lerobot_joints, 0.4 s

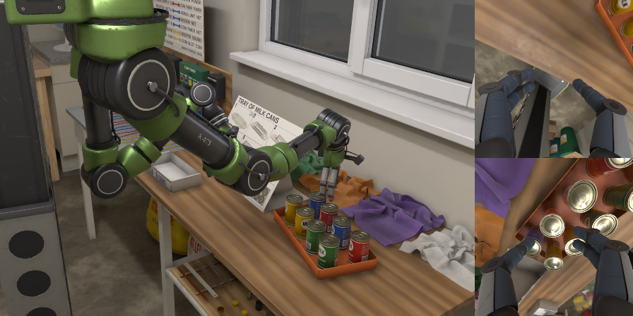R joints -25 42 56 15 -61 156, 696 92 951, 0 0 -100, -70 -72 0, 59, tips 0 -39 145, 12 37 147, -12 37 147. L joints 11 -8 134 38 -104 130, 403 218 993, 0 0 -100, 57 -82 0, 59, tips 0 39 145, 12 -37 146, -12 -37 146. Torso joints 679. Base. Camera -39 -1016 1638, 34 85 -41, 93 -36 1
{"right_j1.pos": -24.9, "right_j2.pos": 41.8, "right_j3.pos": 56.1, "right_j4.pos": 15.3, "right_j5.pos": -60.9, "right_j6.pos": 156.0, "right_grip.pos": 47, "right_thumb_x.pos": 0.0, "right_thumb_y.pos": -39.0, "right_thumb_z.pos": 145.2, "right_index_x.pos": 11.5, "right_index_y.pos": 37.4, "right_index_z.pos": 146.6, "right_middle_x.pos": -11.5, "right_middle_y.pos": 37.2, "right_middle_z.pos": 146.7, "left_j1.pos": 11.1, "left_j2.pos": -7.7, "left_j3.pos": 134.1, "left_j4.pos": 37.6, "left_j5.pos": -104.3, "left_j6.pos": 130.1, "left_grip.pos": 47, "left_thumb_x.pos": 0.0, "left_thumb_y.pos": 38.7, "left_thumb_z.pos": 145.3, "left_index_x.pos": 11.5, "left_index_y.pos": -37.5, "left_index_z.pos": 146.4, "left_middle_x.pos": -11.5, "left_middle_y.pos": -37.2, "left_middle_z.pos": 146.5, "t1.pos": 678.9, "forward.pos": 0.0, "left.pos": 0.0, "turn_left.pos": 0.0}

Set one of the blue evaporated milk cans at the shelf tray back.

{"right_j1.pos": -24.5, "right_j2.pos": 42.8, "right_j3.pos": 51.9, "right_j4.pos": 18.2, "right_j5.pos": -58.7, "right_j6.pos": 151.2, "right_grip.pos": 47, "right_thumb_x.pos": 0.0, "right_thumb_y.pos": -39.6, "right_thumb_z.pos": 145.3, "right_index_x.pos": 11.5, "right_index_y.pos": 37.7, "right_index_z.pos": 146.3, "right_middle_x.pos": -11.5, "right_middle_y.pos": 37.6, "right_middle_z.pos": 146.7, "left_j1.pos": 11.1, "left_j2.pos": -7.7, "left_j3.pos": 134.0, "left_j4.pos": 37.6, "left_j5.pos": -104.2, "left_j6.pos": 130.2, "left_grip.pos": 47, "left_thumb_x.pos": 0.0, "left_thumb_y.pos": 38.8, "left_thumb_z.pos": 145.3, "left_index_x.pos": 11.5, "left_index_y.pos": -37.6, "left_index_z.pos": 146.3, "left_middle_x.pos": -11.5, "left_middle_y.pos": -37.3, "left_middle_z.pos": 146.3, "t1.pos": 678.8, "forward.pos": 0.0, "left.pos": 0.0, "turn_left.pos": 0.0}
